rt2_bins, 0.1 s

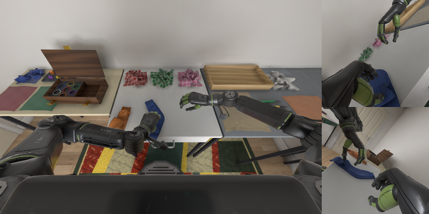R 445 -139 851, 12 48 -87, 22 85 49, 24, tips 15 27 124, 21 66 125, 4 67 125, -13 67 122, -27 68 110. L 355 26 824, 28 -10 -95, -90 32 -30, 45, tips 15 -17 124, 21 -77 126, 4 -77 125, -12 -77 121, -27 -79 109. Base. Head 0 55. Camera 94 -1 1362, 57 0 -82, 0 -100 0

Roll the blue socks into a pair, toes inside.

0 128 128 128 128 128 128 191 128 128 128 128 128 128 128 128 128 128 128 128 128 128 128 124 129 128 127 126 127 121 128 128 128 128 128 128 128 128 128 128 128 128 128 128 128 128 128 128 128 128
